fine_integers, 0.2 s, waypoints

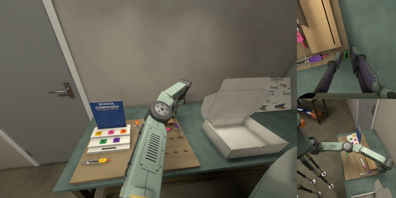R 657 -543 67, 10 12 -99, 77 -63 0, 26. Base. Camera 233 -47 563, 73 -45 -51, -52 -85 0
65671,-54329,6655,-27687,-13123,-2174,2596,0,0,0

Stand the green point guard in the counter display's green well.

65687,-54329,6683,-27695,-13120,-2170,900,-4,8,0
